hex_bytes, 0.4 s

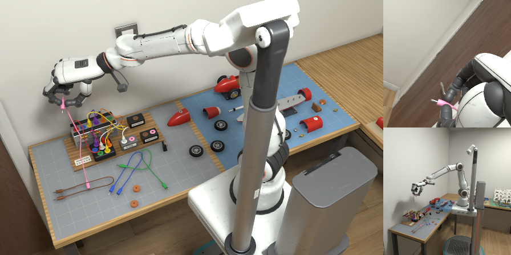R -415 887 943, -47 88 -4, -87 -47 -18, 0, tips 24 52 155, 26 78 157, 9 62 94, -14 59 83, -31 58 75. Base. Camera 1269, -1 73 69, 100 1 0

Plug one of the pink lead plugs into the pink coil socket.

7829E64A76DC6F5791FFF800800800800800800800800800800800800800800800800800800
